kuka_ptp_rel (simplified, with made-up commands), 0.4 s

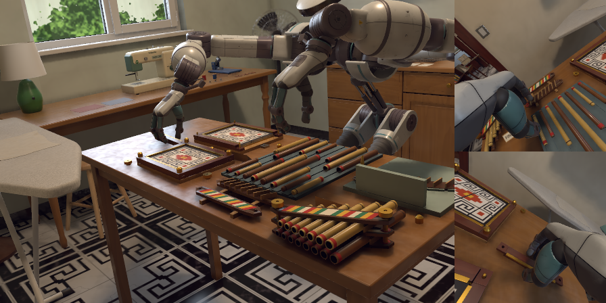R joints 140 42 -104 102 62 -64 68, 862 -135 826, 0 0 -100, 100 0 0, 35, tips 21 30 153, 30 86 155, 5 85 154. L joints 149 71 -97 93 83 -67 24, 817 507 977, 0 0 -100, -100 -1 0, 58, tips 22 -19 153, 30 -97 155, 6 -97 155. Torso joints 235. Base. Camera 1542 1336 1265, -50 -81 -31, -83 56 -10

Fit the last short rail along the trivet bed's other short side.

R: PTP_REL {A1 -0.07, A2 -0.05, A3 -0.01, A4 -0.05, A5 -0.05, A6 0.03, A7 0.03}
R: GRIP(24.4)
R: SET_thumb({thumb_x -0.1, thumb_y 7.1, thumb_z 0.0})
R: SET_index({index_x 0.0, index_y -6.3, index_z 0.0})
R: SET_middle({middle_x 0.0, middle_y -5.5, middle_z 0.0})
L: GRIP(57.7)
